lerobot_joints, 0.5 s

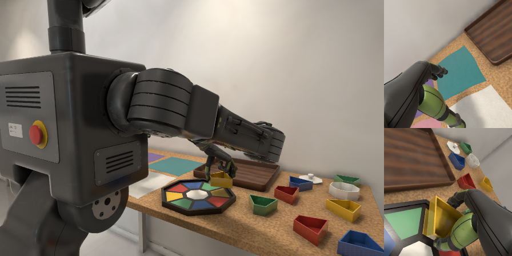R joints 68 23 -80 96 -143 110 -66, 515 -126 75, 0 0 -100, 64 -77 0, 68, tips 15 4 125, 24 88 125, 7 88 125, -10 43 56, -22 42 51. L joints 55 32 -33 106 37 -102 37, 546 197 210, 0 0 -100, -100 0 0, 96, tips 15 12 123, 21 -106 124, 4 -106 125, -13 -107 122, -28 -104 102. Torso joints 413. Base. Camera -263 -453 386, 86 49 -14, 50 -87 1
{"right_j1.pos": 68.4, "right_j2.pos": 23.3, "right_j3.pos": -80.2, "right_j4.pos": 96.2, "right_j5.pos": -143.0, "right_j6.pos": 110.4, "right_j7.pos": -66.2, "right_grip.pos": 71, "right_thumb_x.pos": 15.3, "right_thumb_y.pos": 4.2, "right_thumb_z.pos": 124.6, "right_index_x.pos": 23.6, "right_index_y.pos": 87.6, "right_index_z.pos": 125.4, "right_middle_x.pos": 6.7, "right_middle_y.pos": 87.6, "right_middle_z.pos": 125.0, "right_ring_x.pos": -9.9, "right_ring_y.pos": 43.2, "right_ring_z.pos": 55.8, "right_little_x.pos": -21.9, "right_little_y.pos": 42.0, "right_little_z.pos": 50.5, "left_j1.pos": 55.2, "left_j2.pos": 31.7, "left_j3.pos": -33.0, "left_j4.pos": 105.7, "left_j5.pos": 37.0, "left_j6.pos": -102.1, "left_j7.pos": 37.0, "left_grip.pos": 100, "left_thumb_x.pos": 15.0, "left_thumb_y.pos": 12.0, "left_thumb_z.pos": 123.1, "left_index_x.pos": 21.1, "left_index_y.pos": -105.6, "left_index_z.pos": 124.2, "left_middle_x.pos": 4.0, "left_middle_y.pos": -106.2, "left_middle_z.pos": 125.3, "left_ring_x.pos": -12.6, "left_ring_y.pos": -106.9, "left_ring_z.pos": 121.5, "left_little_x.pos": -28.1, "left_little_y.pos": -104.4, "left_little_z.pos": 102.2, "t1.pos": 412.6, "forward.pos": 0.0, "left.pos": 0.0, "turn_left.pos": 0.0}

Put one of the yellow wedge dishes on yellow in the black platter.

{"right_j1.pos": 70.5, "right_j2.pos": 23.5, "right_j3.pos": -85.2, "right_j4.pos": 95.5, "right_j5.pos": -140.8, "right_j6.pos": 107.6, "right_j7.pos": -62.6, "right_grip.pos": 56, "right_thumb_x.pos": 16.1, "right_thumb_y.pos": 19.2, "right_thumb_z.pos": 124.5, "right_index_x.pos": 23.0, "right_index_y.pos": 79.7, "right_index_z.pos": 125.4, "right_middle_x.pos": 6.5, "right_middle_y.pos": 80.2, "right_middle_z.pos": 124.1, "right_ring_x.pos": -10.0, "right_ring_y.pos": 43.4, "right_ring_z.pos": 55.6, "right_little_x.pos": -21.4, "right_little_y.pos": 41.5, "right_little_z.pos": 50.9, "left_j1.pos": 55.2, "left_j2.pos": 31.7, "left_j3.pos": -33.0, "left_j4.pos": 105.7, "left_j5.pos": 37.0, "left_j6.pos": -102.1, "left_j7.pos": 37.0, "left_grip.pos": 100, "left_thumb_x.pos": 15.0, "left_thumb_y.pos": 12.0, "left_thumb_z.pos": 123.1, "left_index_x.pos": 21.1, "left_index_y.pos": -105.6, "left_index_z.pos": 124.2, "left_middle_x.pos": 4.0, "left_middle_y.pos": -106.2, "left_middle_z.pos": 125.3, "left_ring_x.pos": -12.6, "left_ring_y.pos": -106.9, "left_ring_z.pos": 121.5, "left_little_x.pos": -28.1, "left_little_y.pos": -104.4, "left_little_z.pos": 102.2, "t1.pos": 412.3, "forward.pos": -0.2, "left.pos": 0.1, "turn_left.pos": 0.0}
